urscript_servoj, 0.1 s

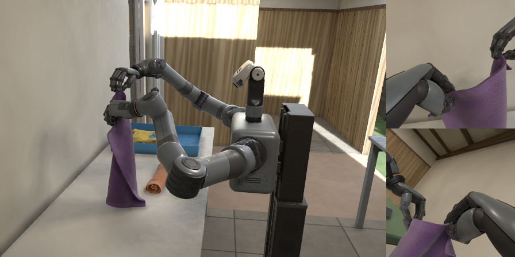R joints 73 68 -30 101 119 -47 -15, 598 -61 1331, 28 62 -73, 30 67 68, 0, tips 16 43 121, 24 54 124, 6 54 124, -13 49 121. L joints 68 76 -44 132 48 -59 104, 576 60 1247, 40 -59 -70, -92 -20 -35, 0, tips 16 -41 122, 24 -56 125, 6 -54 124, -13 -51 121. Torso joints 629. Base. Camera 157 1263 1605, 9 -95 -30, -99 -11 3
servoj([1.2763, 1.1840, -0.5247, 1.7572, 2.0831, -0.8116, -0.2579]) # right
rq_move(255) # right
set_thumb([0.016, 0.043, 0.121]) # right
set_index([0.024, 0.054, 0.124]) # right
set_middle([0.006, 0.054, 0.124]) # right
set_ring([-0.013, 0.049, 0.121]) # right
servoj([1.1859, 1.3266, -0.7688, 2.3110, 0.8292, -1.0369, 1.8172]) # left
rq_move(255) # left
set_thumb([0.016, -0.041, 0.122]) # left
set_index([0.024, -0.056, 0.125]) # left
set_middle([0.006, -0.054, 0.124]) # left
set_ring([-0.013, -0.051, 0.121]) # left
set_torso([0.629])
set_base([0.000, 0.000, 0.0000])

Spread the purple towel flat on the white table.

servoj([1.3403, 1.2757, -0.6547, 1.8533, 1.9127, -0.6671, -0.0302]) # right
set_thumb([0.021, 0.070, 0.107]) # right
set_index([0.022, 0.036, 0.115]) # right
set_middle([0.006, 0.045, 0.120]) # right
servoj([1.2251, 1.3215, -0.7916, 2.2662, 0.8042, -1.0224, 1.7036]) # left
set_thumb([0.022, -0.070, 0.107]) # left
set_index([0.022, -0.037, 0.116]) # left
set_middle([0.006, -0.045, 0.120]) # left
set_torso([0.628])
set_base([0.000, 0.000, 0.0001])
